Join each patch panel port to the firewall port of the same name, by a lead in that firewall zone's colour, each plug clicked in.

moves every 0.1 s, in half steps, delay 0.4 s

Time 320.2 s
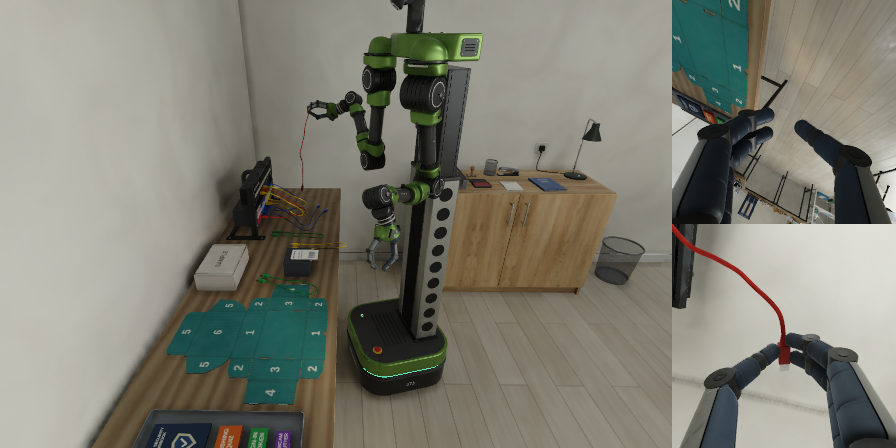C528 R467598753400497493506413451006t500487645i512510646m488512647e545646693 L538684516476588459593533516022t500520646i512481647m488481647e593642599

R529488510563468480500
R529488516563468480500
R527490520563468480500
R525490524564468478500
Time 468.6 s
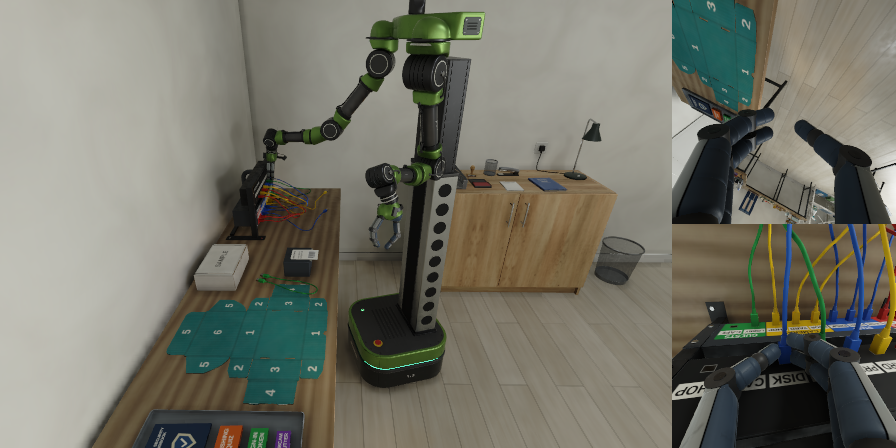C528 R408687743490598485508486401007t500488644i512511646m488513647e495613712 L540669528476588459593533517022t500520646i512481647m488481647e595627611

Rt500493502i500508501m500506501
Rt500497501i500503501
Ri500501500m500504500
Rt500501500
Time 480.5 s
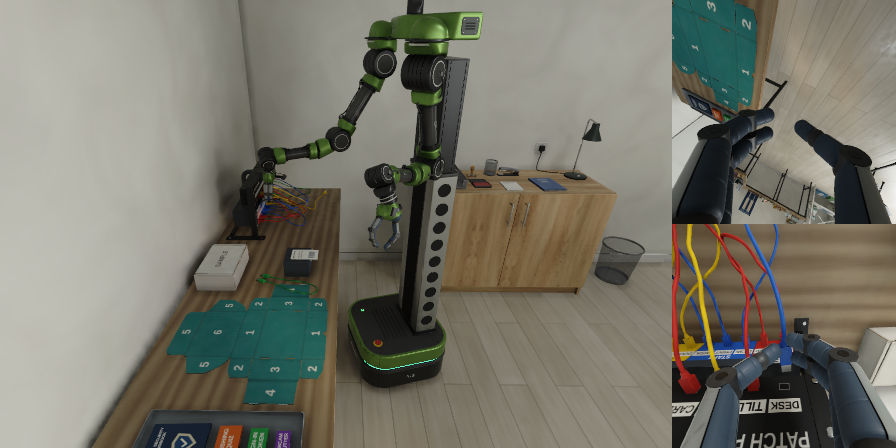C528 R417687669493600498504498400006t500489645i512510647m488514647e502617681 L540670528476588459593533517022t500520646i512481647m488481647e595627611

R488498501
R488498501500502500500
R490498501
R490498501
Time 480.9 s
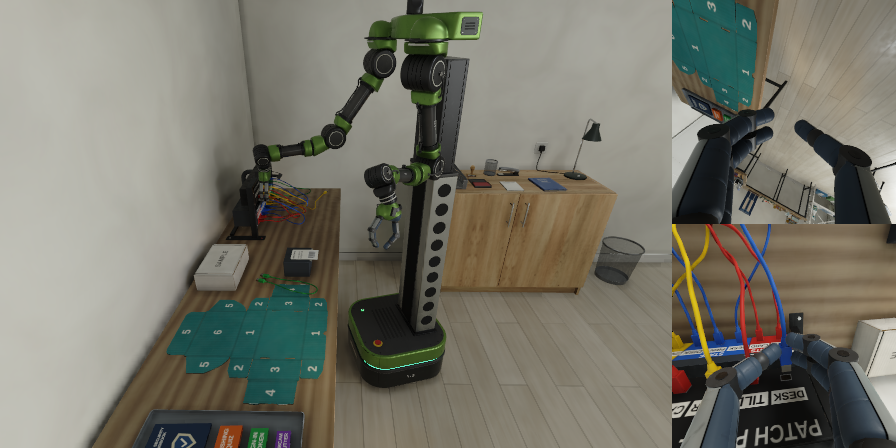C528 R413687670496599489503489401006t500489645i512510647m488514647e497614682 L540670528476588459593533517022t500520646i512481647m488481647e595627611

R490498501
R492498499
R490496499
R488498499
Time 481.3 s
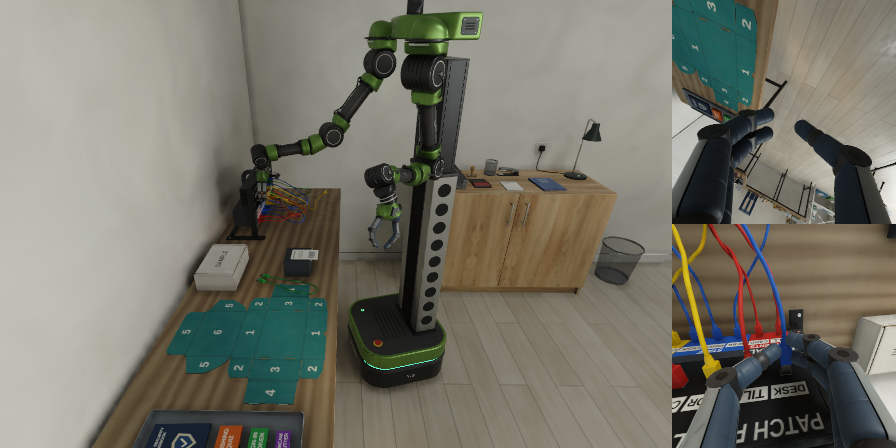C528 R410687670496599489502489401006t500489645i512510647m488514647e494612682 L540670528476588459593533517022t500520646i512481647m488481647e595627611

R488498501
R488498501
hold
hold
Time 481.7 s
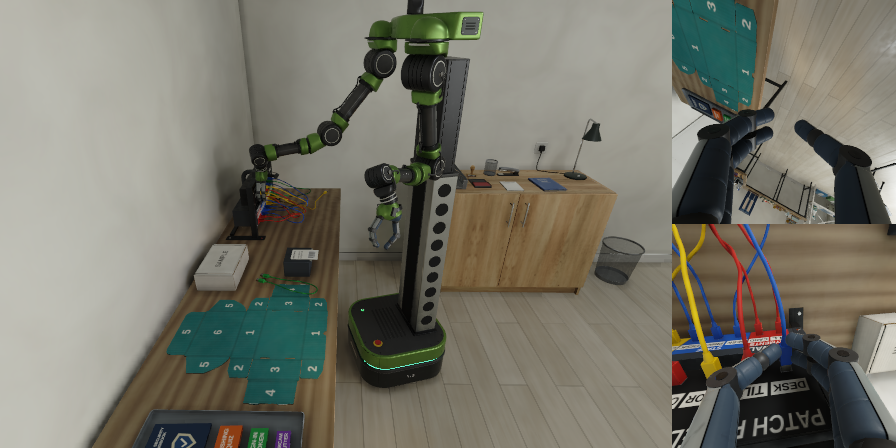C528 R409687670496599489502489401006t500489645i512510647m488514647e493611681 L540670528476588459593533517022t500520646i512481647m488481647e595627611

hold
R492500499499500508500
R490500499499500512500
R486500501499500512500t500514494i500489495
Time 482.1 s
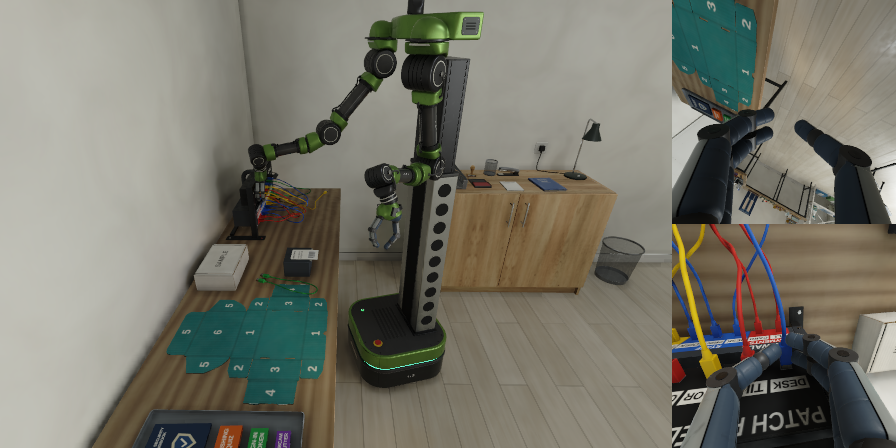C528 R408687670497599489502489401006t500489645i512510647m488514647e491610681 L540670528476588459593533517022t500520646i512481647m488481647e595627611

R482500501499500510500
R478498501m500488496
R476498500i500489496
R474498500
R472498500
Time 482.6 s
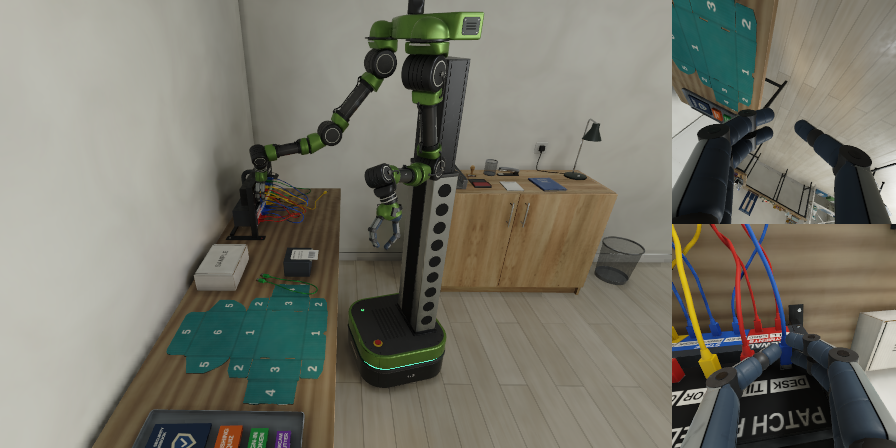C528 R408687670493599489503489401006t500489645i512510647m488514647e493611682 L540670528476588459593533517022t500520646i512481647m488481647e595627611

R472498500
hold
hold
hold
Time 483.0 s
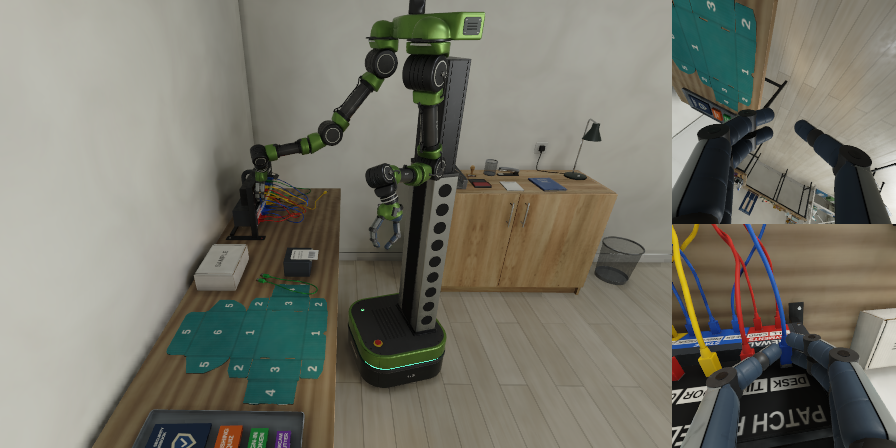C528 R408687670492599489503489401006t500489645i512511647m488514647e492611681 L541670528476588459593533517022t500520646i512481647m488481647e595627611

R490500499
R500500500t500513495i500489496
Rt500508496i500494497m500492496
R500500500t500498499i500502499m500499498
